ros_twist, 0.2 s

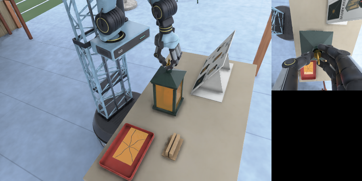R 503 -27 313, 6 2 -100, 97 22 7, 20, tips 0 -20 176, 30 11 175, 0 23 179, -30 11 176. Camera 993 -726 927, -54 49 -68, 74 67 -10

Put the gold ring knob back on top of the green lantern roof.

twist: {linear: {x: -0.002, y: 0.005, z: -0.001}, angular: {x: -0.02, y: 0.02, z: -1.35}}
gripper: {position: 0.005}
thumb: {thumb_x: 0.000, thumb_y: 0.000, thumb_z: 0.000}
index: {index_x: 0.000, index_y: 0.000, index_z: 0.000}
middle: {middle_x: 0.000, middle_y: 0.000, middle_z: 0.000}
ring: {ring_x: 0.000, ring_y: 0.000, ring_z: 0.000}
